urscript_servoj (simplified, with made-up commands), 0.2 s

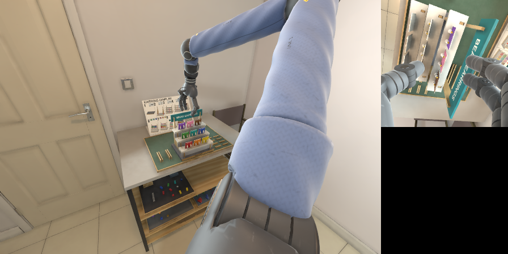R joints 10 130 -26 104 -59 27 123, 506 -832 307, 14 -10 -99, 92 -35 17, 60, tips 0 -42 177, 15 40 178, -15 40 178. Torso joints 610. Base. Head -62 28. Camera 95 -90 653, 41 -77 -48, -88 -47 0
servoj([0.1776, 2.2650, -0.4568, 1.8079, -1.0315, 0.4771, 2.1475])
rq_move(155)
set_thumb([0.000, -0.042, 0.177])
set_index([0.015, 0.040, 0.178])
set_middle([-0.015, 0.040, 0.178])
set_torso([0.610])
set_base([0.000, 0.000, 0.0000])
set_head([-1.0831, 0.4949])

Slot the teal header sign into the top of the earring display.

servoj([0.2393, 2.2981, -0.4904, 1.8987, -1.0133, 0.4701, 2.1006])
set_index([0.015, 0.041, 0.178])
set_head([-1.0817, 0.4954])
